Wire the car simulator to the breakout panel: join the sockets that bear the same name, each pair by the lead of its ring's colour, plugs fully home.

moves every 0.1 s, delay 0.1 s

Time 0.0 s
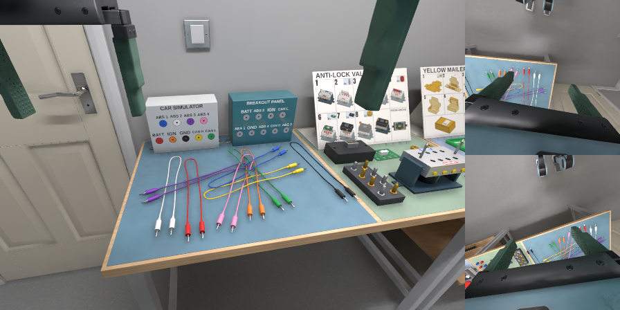C532 R535517289500600500400500495110e599499264 L454526304500600499400500496110e397500262 E497532

hold
R500497500 L500497500e500504505
R500490499e500491499 L500490499e500509513
R500482499e499483497 L500482499e501502513
R500476499501500500500e498478496 L500476499501500500500e503488504
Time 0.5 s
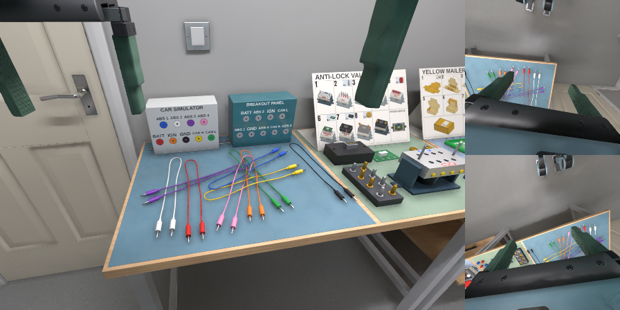C532 R535517289500600500400500495110e599500264 L454525304500600500400500496110e397504265 E497532

R500474499e497477496 L500473499e504479498
R500475499e497478497 L500475499e504478497
R500478500e498479497 L500478500e503479497
R500481501e499481498 L500481501e502480498
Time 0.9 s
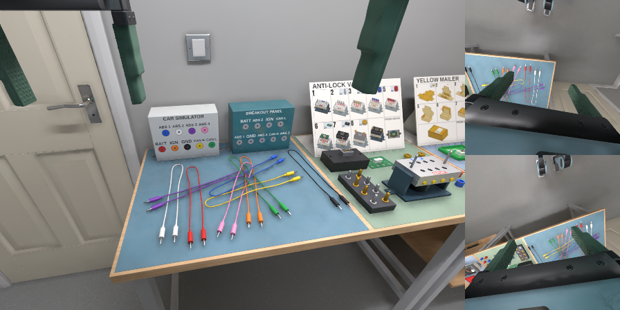C532 R535515291500600501400500495110e598500265 L454523306500600500400500496110e398506268 E497532

R500481500e500480498 L500481501e502480498
R500483500e500480498 L500483501e501480498
R500490502e502484498 L500490501499500500500e499484498
R500498503499500500500 L500499502
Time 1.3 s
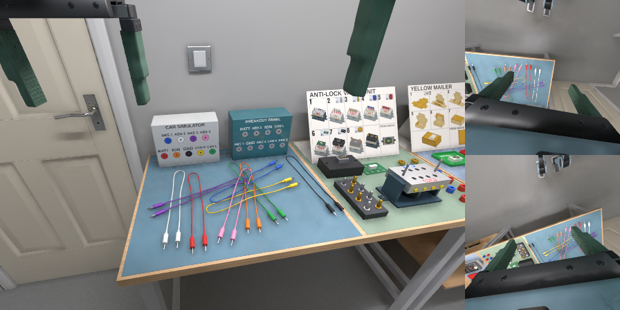C532 R535518295500600501400500495110e597500267 L454526310499600500400499496110e399506271 E497532

hold
hold
hold
hold
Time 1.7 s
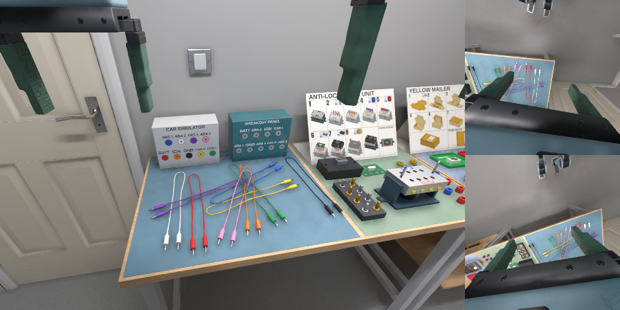C532 R535519296500600499400500495110e597501268 L454527311499600499400499496110e398507271 E497532

R505519503496500499460 L493517497496500500460e490502496
R511542507491501499460 L485538494492500501460e480511496
R516561507486501498460 L478555488488500501460e472519495
R518571502484500498460 L475565481485500501460e469525494
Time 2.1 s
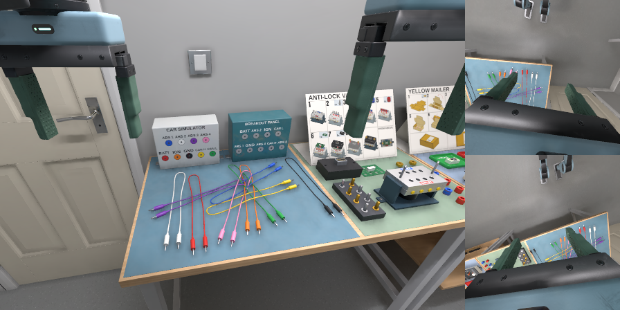C532 R538531298501600491400500496083e600505270 L450538309499600492400498496089e394509270 E497532

R520575494482500498460 L475568471483500500460e468531494
R520574485482500499461 L477566463482500499460e469534493
R519573476481500500500 L478563455480499498470e468536489
R518568470481500500500 L480558450480499497500e470535486
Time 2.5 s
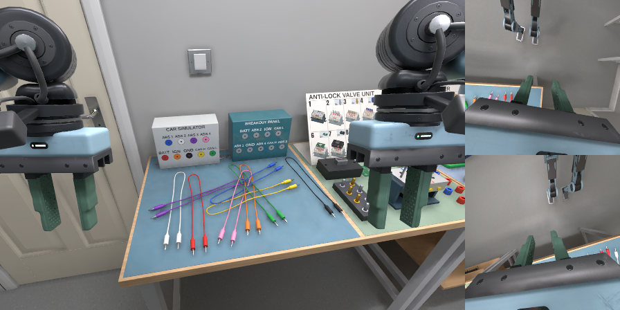C532 R547563294503594465400502495026e609522273 L439567295499594466400497496031e381522267 E497532

R515556469483500500500 L485546452482499497500
R512541472487500500500 L490532459485499498500
R506522483493500501500 L495517476492500499500
hold
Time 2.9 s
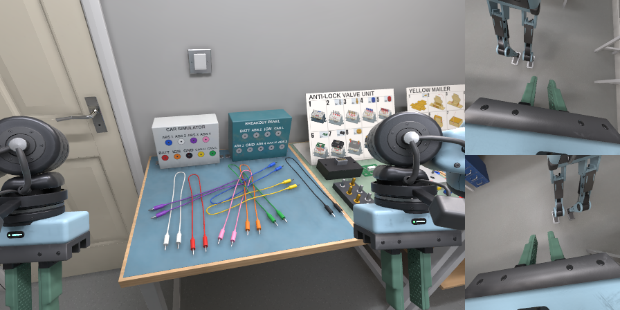C532 R553585281502583444400500495023e618538271 L433585275503583444400500495023e369536261 E497532

R500500500500500500500 L500500500
hold
E500502
E503517
E508539
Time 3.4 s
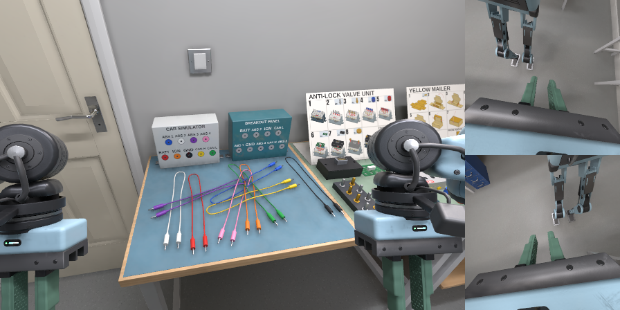C533 R553585281502583444400500496023e618538271 L433585275502583444400500496023e369536261 E497533

E512556
E511553
hold
hold
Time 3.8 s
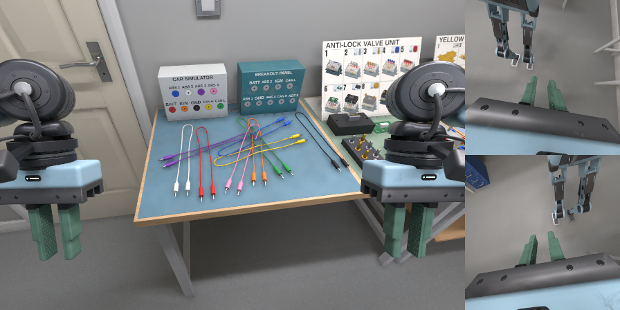C544 R555580280500583444400500500023e620533267 L435580279500583444400500500023e371531268 E500544

hold
hold
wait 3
B502499500
B509496501
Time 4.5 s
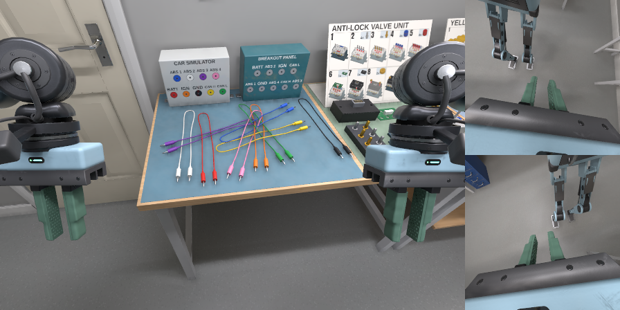C546 R555579280500583444400500500023e620532267 L436579280500583444400500500023e371530269 E500546

B520492501
L501501503499500500500 B531488502
L501501504 B541484502
B549481503
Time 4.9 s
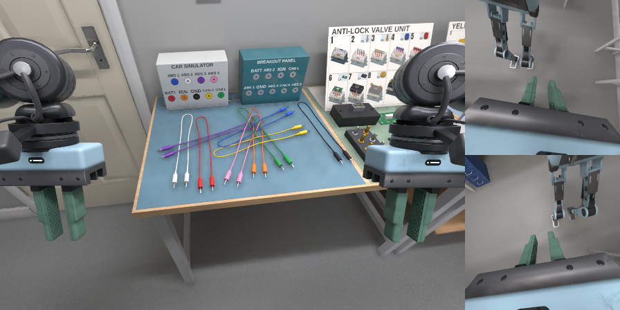C546 R555579280500583444400500500023e620532267 L436579280500583444400500500023e371530270 E500546

B555478503
B558476504
B560476504
B560476503
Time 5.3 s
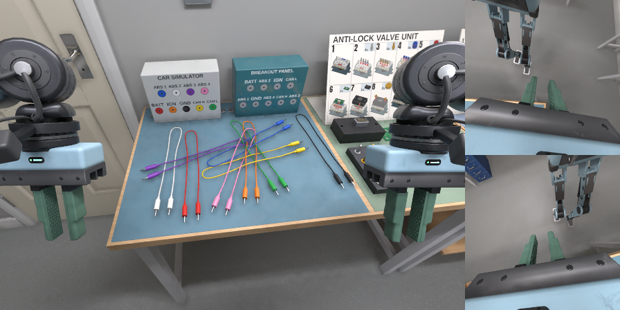C546 R555579280500583444400500500023e621532270 L436579280500583444400500500023e372530272 E500546

B558477503
B554479503
B547482503
B539485502
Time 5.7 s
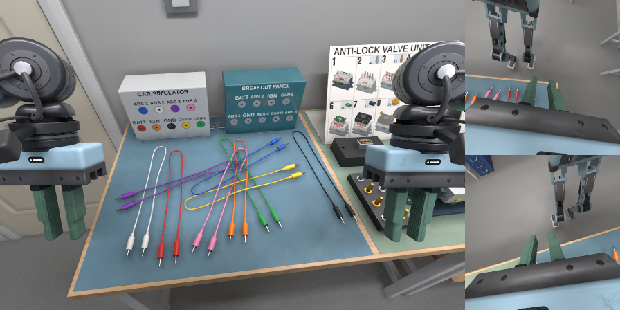C546 R555579280500583444400500500023e620532266 L435579280500582443400500500023e371530268 E500546

B529488502
B518492501
B508497501
hold
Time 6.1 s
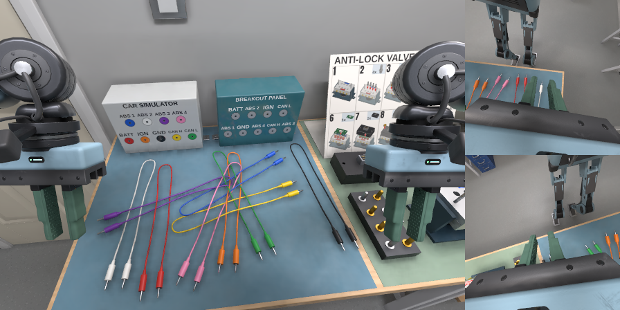C546 R555579280500583444400500500023e620532266 L435579280500582443400500501023e371530268 E500546

hold
hold
hold
hold
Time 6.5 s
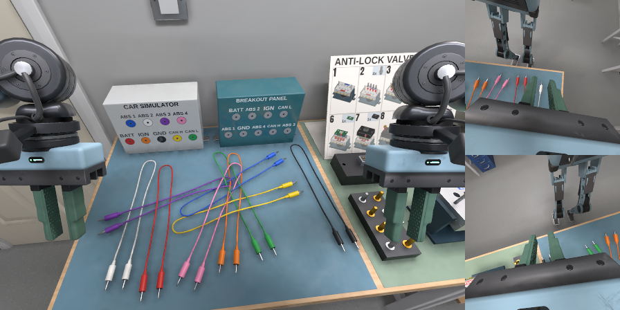C546 R555579280500583444400500500023e620532267 L436579280500583444400500501023e371530269 E500546

hold
hold
R500500501500505500500 L503500499500495500500
R499500503500511500500 L508500498499490500500
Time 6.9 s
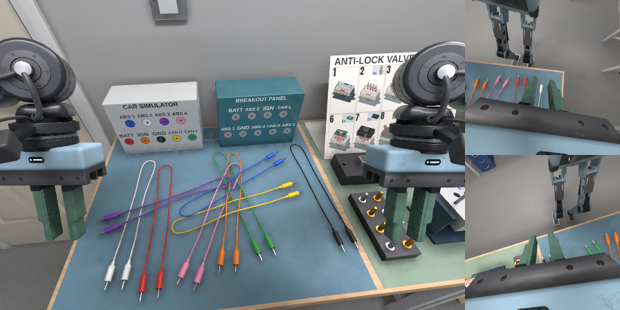C546 R555579280500583444400500500023e620532267 L436579280500583444400500500023e371530269 E500546

R498500507499521500500 L515500497500482500500
R497500511499530501500 L522500497502475500500
R497500519499536501500e514503483 L530499500508472502500e497492494
R496500525499538501500e512501485 L537499503514471506500e505483500
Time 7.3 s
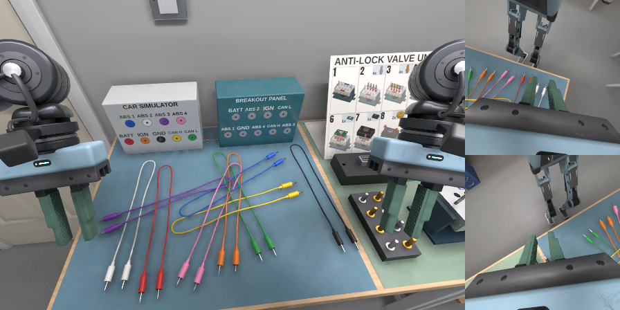C546 R554579284479582447407500536023e625534261 L443579279516584448405500470023e369529266 E500546

R494500532499539501500e509502487 L544500508519471510500e517474510
R494501537499539501500e507503490 L548500515520470513500e534466521
R493500542499539502500e505501493 L550499523516470513500e547465528
R492500546500540502500e503500495 L550499531510470510500e554470529
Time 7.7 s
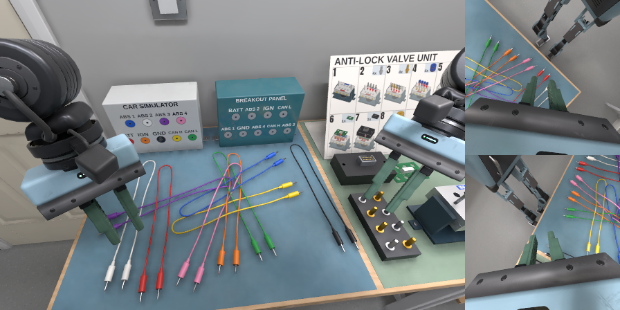C546 R552579299452581466443500582023e628535257 L463579284517597481426499432023e383516275 E500546

R492500548500540501500e501499497 L549500539504470504500e551483526
R491500549500540501500e500498500 L548500545500470498500e545493522
R491500549501540502500e498496502 L547503552498470494500e539503520
R491499548501540502500 L546505559497470491500e537511520
